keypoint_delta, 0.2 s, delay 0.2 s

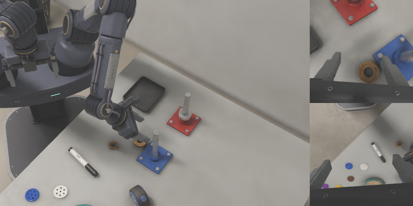R -310 1007 815, 0 100 0, 96 0 27, 110. L -3 1288 828, 60 79 16, 25 0 -97, 72. Camera 2159, 2 81 59, 100 -3 0

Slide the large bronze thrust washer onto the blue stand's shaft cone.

R500500500500500500500500500 L492503510476501451533501457
